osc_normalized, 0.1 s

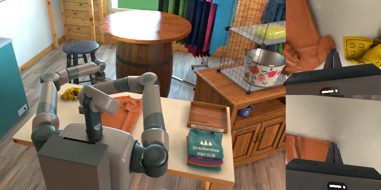R 436 186 14, 0 -5 -100, 6 100 -5, 3. L 747 244 15, 0 -5 -100, 6 100 -5, 4. Base. Camera -658 -340 1045, 82 18 -55, 23 -97 2

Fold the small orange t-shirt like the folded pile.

[-0.001, -0.004, 0.014, 0.019, 0.007, 0.001, 0.97, 0.003, -0.001, 0.037, 0.011, -0.010, 0.001, 0.95, 0.000, 0.000, 0.000]
